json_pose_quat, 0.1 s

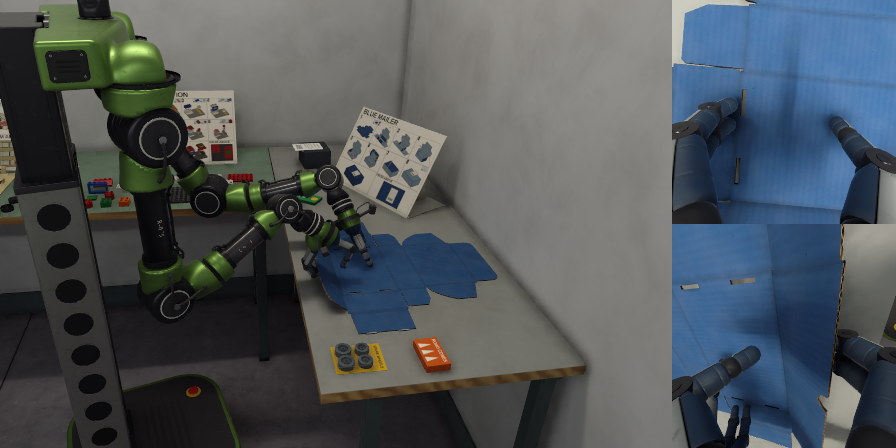R 508 -170 832, 27 -6 -96, -93 24 -27, 46, tips 0 -31 130, 12 32 131, -12 32 131. L 647 -86 821, 42 -7 -90, -23 -97 -3, 99, tips 0 58 145, 12 -57 147, -12 -60 145. Base. Camera -28 -1275 1613, 39 80 -46, 91 -42 4
{"right": {"position": [0.508, -0.170, 0.832], "rotation": [0.087, -0.608, 0.782, -0.108], "gripper": 0.046, "thumb": [0.000, -0.031, 0.130], "index": [0.012, 0.032, 0.131], "middle": [-0.012, 0.032, 0.131]}, "left": {"position": [0.647, -0.086, 0.821], "rotation": [0.009, 0.968, -0.117, 0.220], "gripper": 0.099, "thumb": [0.000, 0.058, 0.145], "index": [0.012, -0.057, 0.147], "middle": [-0.012, -0.060, 0.145]}, "base": [0.000, 0.000, 0.000]}

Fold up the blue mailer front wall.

{"right": {"position": [0.531, -0.193, 0.852], "gripper": 0.045, "thumb": [0.000, -0.031, 0.129], "index": [0.012, 0.030, 0.130], "middle": [-0.012, 0.030, 0.130]}, "left": {"position": [0.645, -0.084, 0.798], "rotation": [-0.002, 0.970, -0.122, 0.210], "gripper": 0.098, "thumb": [0.000, 0.058, 0.146], "middle": [-0.012, -0.057, 0.147]}}
